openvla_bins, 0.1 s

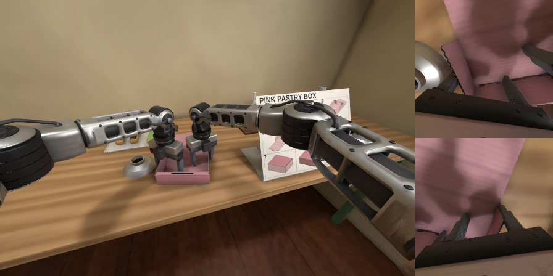R -20 91 583, 1 83 56, 87 -28 40, 67. L -142 118 534, 0 88 48, 91 20 -36, 86. Base. Camera 415, 0 -83 -56

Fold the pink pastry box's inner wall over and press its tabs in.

128 128 128 128 128 128 153 128 130 125 128 128 128 200 128 128 128
